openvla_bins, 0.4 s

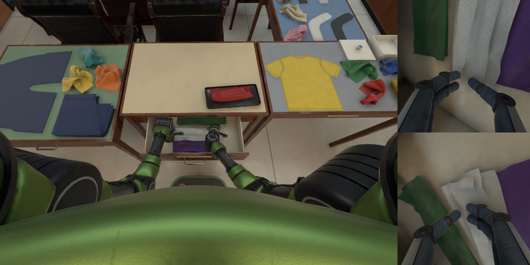R 89 -9 1051, 0 3 100, -33 94 -3, 10, tips 0 -14 145, 12 13 147, -12 13 146. L -172 0 1040, 0 -12 99, 1 99 12, 14, tips 0 16 145, 12 -15 147, -12 -15 147. Base. Head 0 69. Camera 1638, 0 -36 -93

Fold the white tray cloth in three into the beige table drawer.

128 128 128 128 128 128 20 128 128 128 128 128 128 128 128 128 130 124 129 128 128 128 54 128 130 128 128 127 128 128 127 128 128 128 128 128 128
